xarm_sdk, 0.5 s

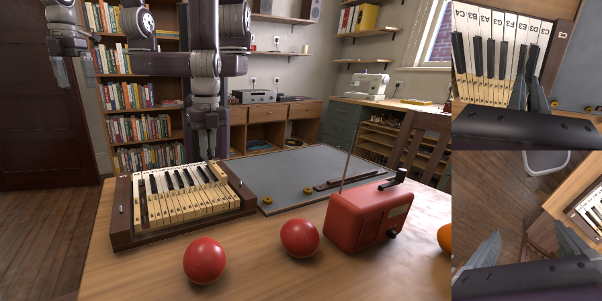R 347 -220 296, 0 0 -100, 0 100 0, 94. L 359 199 127, -1 0 -100, -62 78 0, 10. Base. Camera 861 391 341, -90 -25 -36, -27 96 1
right.set_servo_cartesian([347.3, -220.5, 296.0, -179.9, -0.1, -180.0])
right.set_gripper_position(850)
left.set_servo_cartesian([358.8, 198.6, 126.6, 179.7, -0.4, -141.4])
left.set_gripper_position(93)
base.move(0.0, 0.0, 0.0)

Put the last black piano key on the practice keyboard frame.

right.set_servo_cartesian([347.3, -220.5, 295.8, -179.9, -0.1, -180.0])
left.set_servo_cartesian([448.6, 103.7, 124.7, 179.8, 0.1, -141.4])
left.set_gripper_position(3)
base.move(0.1, 0.0, 0.0)
